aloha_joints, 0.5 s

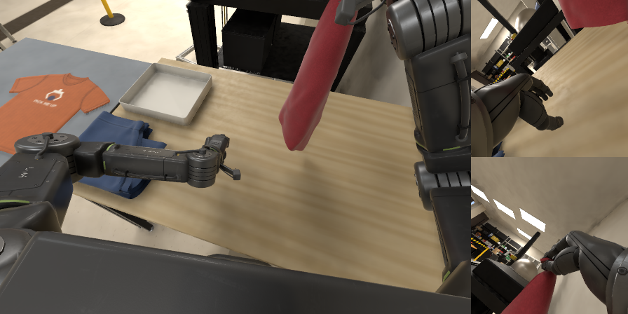R joints 58 30 -30 122 5 -60 41, 592 -119 520, 91 19 -37, 36 8 93, 0, tips 12 35 105, 19 42 106, 3 40 106, -11 38 102, -23 40 92. L joints 55 43 -93 126 1 -80 90, 457 96 71, 26 -1 -97, -97 4 -26, 44, tips 13 -11 104, 18 -67 105, 3 -68 105, -11 -68 102, -23 -69 92. Torso joints 746. Base. Head 8 58. Camera 122 10 601, 52 7 -85, 14 -99 0
[0.963, 0.754, -1.619, 2.195, 0.022, -1.405, 1.576, 0.54, 0.013, -0.011, 0.104, 0.018, -0.067, 0.105, 0.003, -0.068, 0.105, -0.011, -0.068, 0.102, -0.023, -0.069, 0.092, 1.006, 0.520, -0.522, 2.129, 0.082, -1.051, 0.724, 0.00, 0.012, 0.035, 0.105, 0.019, 0.042, 0.106, 0.003, 0.040, 0.106, -0.011, 0.038, 0.102, -0.023, 0.040, 0.092, 0.746, 0.000, 0.000, 0.000, 0.141, 1.013]

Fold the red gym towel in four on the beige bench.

[0.963, 0.754, -1.619, 2.195, 0.022, -1.405, 1.576, 0.55, 0.013, -0.011, 0.105, 0.018, -0.068, 0.105, 0.003, -0.067, 0.105, -0.011, -0.068, 0.102, -0.023, -0.069, 0.092, 1.006, 0.521, -0.522, 2.130, 0.083, -1.051, 0.724, 0.00, 0.018, 0.070, 0.082, 0.015, 0.021, 0.094, 0.005, 0.028, 0.098, -0.011, 0.038, 0.102, -0.023, 0.040, 0.092, 0.746, 0.000, 0.000, 0.000, 0.144, 1.012]
